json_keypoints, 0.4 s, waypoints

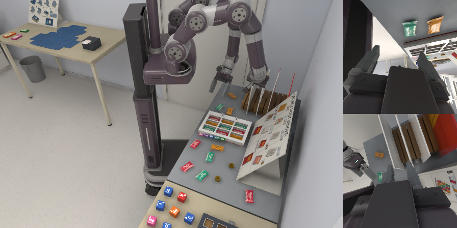R 468 -125 233, 23 58 -78, 83 -53 -15, 32. L 286 5 85, -37 -52 -77, 63 -75 21, 94. Base. Camera 100 -1232 1016, -6 75 -66, 100 4 -5
{"right": {"points": [439.9, -193.8, 327.3, 446.1, -110.7, 237.0, 489.7, -138.7, 229.4]}, "left": {"points": [330.4, 67.5, 177.5, 321.9, -37.8, 97.0, 250.6, 47.9, 73.1]}, "base": [0.0, 0.0, 0.000]}

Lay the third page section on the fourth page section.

{"right": {"points": [487.3, -140.1, 337.6, 489.5, -74.3, 234.0, 537.1, -95.9, 234.4]}, "left": {"points": [330.5, 67.9, 177.2, 321.9, -37.5, 96.8, 250.6, 48.2, 72.9]}}
